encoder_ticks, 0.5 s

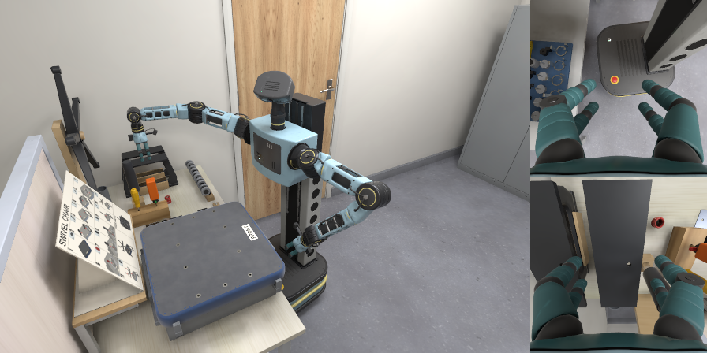R joints 116 63 -120 49 -77 93 85, 491 -582 903, 0 0 -100, 20 98 0, 96, tips 18 -56 131, 19 56 131, -19 56 131, -19 -56 131. L joints 54 96 -125 133 82 -22 10, 131 225 615, -8 -55 -83, -99 14 0, 60, tips 19 38 131, 19 -38 131, -19 -38 131, -19 38 131. Torso joints 561. Base. Camera 849 952 1635, -51 -68 -52, -79 61 -2
3371,2764,683,2605,1170,3107,3012,96,18,-56,131,19,56,131,-19,56,131,-19,-56,131,2658,3138,624,3558,2981,1797,2159,60,19,38,131,19,-38,131,-19,-38,131,-19,38,131,561,0,0,2048

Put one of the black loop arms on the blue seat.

3352,2776,645,2632,1195,3052,3019,96,18,-56,131,19,56,131,-19,56,131,-19,-56,131,2658,3135,623,3556,2981,1799,2160,60,19,38,131,19,-38,131,-19,-38,131,-19,38,131,562,0,0,2048
